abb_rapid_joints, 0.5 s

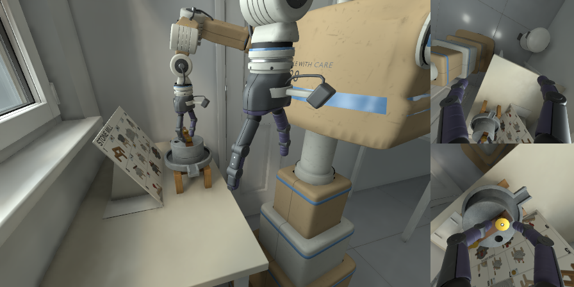R joints 110 29 -116 106 -71 12 123, 383 -239 204, 0 -2 -100, 74 67 -1, 37, tips 0 -27 146, 0 27 146. L joints 124 17 -112 106 -70 28 14, 369 160 297, 0 0 -100, 95 30 0, 126, tips 0 73 146, 0 -72 147. Torso joints 576. Base. Camera 560 390 469, -37 -83 -42, -91 42 -3
T_ROB_R: MoveAbsJ [110.4,29.2,-115.5,106.4,-71.3,12.1,123.3], vmax, fine, tool0;
T_ROB_R: g_MoveTo 36.8;
T_ROB_R: Set_thumb [0.0,-26.8,145.7];
T_ROB_R: Set_index [0.0,26.7,146.4];
T_ROB_L: MoveAbsJ [124.4,17.3,-112.0,105.5,-70.5,28.1,14.3], vmax, fine, tool0;
T_ROB_L: g_MoveTo 126.1;
T_ROB_L: Set_thumb [0.0,73.1,146.2];
T_ROB_L: Set_index [0.0,-72.3,146.8];
Set_torso [576.3];
Set_base [0.0,0.0,0.0];

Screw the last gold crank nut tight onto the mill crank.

T_ROB_R: MoveAbsJ [115.0,28.0,-121.7,108.5,-65.3,13.1,61.7], vmax, fine, tool0;
T_ROB_R: Set_thumb [0.0,-27.0,145.7];
T_ROB_R: Set_index [0.0,26.4,146.4];
T_ROB_L: Set_thumb [0.0,73.7,146.2];
T_ROB_L: Set_index [0.0,-72.9,146.9];
